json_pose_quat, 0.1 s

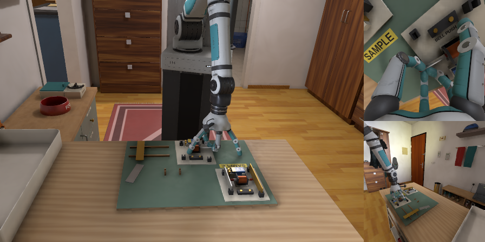R 524 200 23, 12 -3 -99, -95 -28 -11, 5, tips 0 -10 132, 95 -31 142, 7 9 133, -6 9 133, -96 -32 142. Base. Camera 1459 221 618, -88 -14 -46, -18 98 4
{"arm": {"position": [0.524, 0.200, 0.023], "rotation": [0.024, -0.798, 0.599, -0.057], "gripper": 0.005, "thumb": [0.000, -0.010, 0.132], "index": [0.095, -0.031, 0.142], "middle": [0.007, 0.009, 0.133], "ring": [-0.006, 0.009, 0.133], "little": [-0.096, -0.032, 0.142]}, "base": [0.000, 0.000, 0.000]}

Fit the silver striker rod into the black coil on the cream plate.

{"arm": {"position": [0.526, 0.190, 0.023], "gripper": 0.000, "thumb": [0.000, -0.007, 0.130], "middle": [0.004, 0.006, 0.130], "ring": [-0.004, 0.005, 0.130], "little": [-0.096, -0.031, 0.141]}}
